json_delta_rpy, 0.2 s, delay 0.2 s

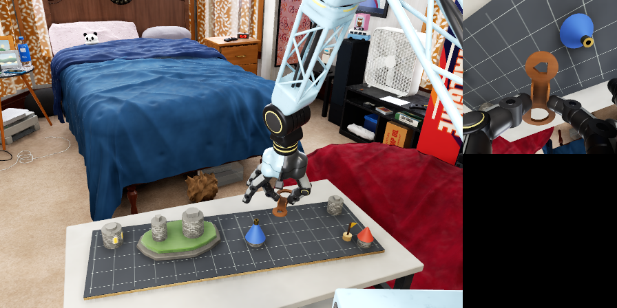R 667 234 128, 26 -8 -96, 30 96 0, 18, tips 0 -23 175, 30 97 175, 0 19 177, -30 104 173. Camera -225 386 706, 89 -1 -45, 0 -100 2

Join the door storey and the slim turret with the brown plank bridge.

{"arm": {"position": {"x": -8.6, "y": 40.4, "z": 6.3}, "rotation": {"roll": -0.1, "pitch": 0.0, "yaw": -7.6}, "grip": 0.02, "ring": {"ring_x": 0.0, "ring_y": -1.8, "ring_z": 0.4}}}
